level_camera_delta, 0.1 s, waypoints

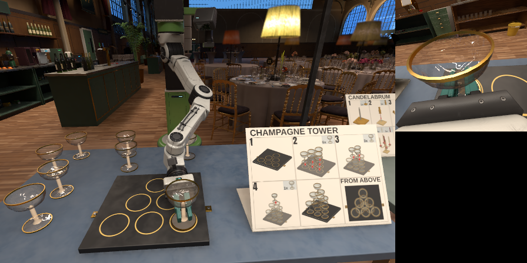R -41 434 422, 21 34 -92, -97 0 -23, 19. Base. Camera 487, 0 38 92, 100 1 0

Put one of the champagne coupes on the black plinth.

R500500500500499501513 B500501500
